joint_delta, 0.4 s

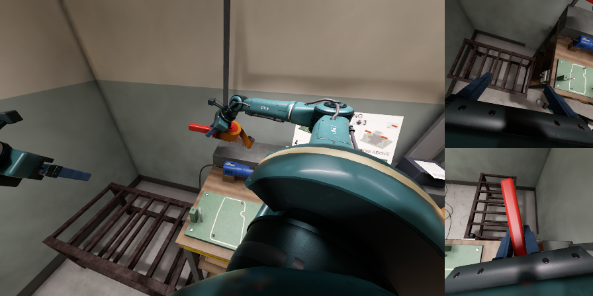R joints 82 90 -86 88 -74 46 -45, 504 -528 259, 64 18 -75, 52 -82 24, 22. L joints 98 16 -90 73 -78 61 -10, 578 -49 330, 24 -50 -83, -91 -41 -2, 110. Torso joints 502. Base. Head -53 35. Camera 82 -71 607, 49 -65 -58, -80 -60 0

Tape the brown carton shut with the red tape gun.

R559409460507550430507478 L493501507502492502502500 T502 B500500500 E500500
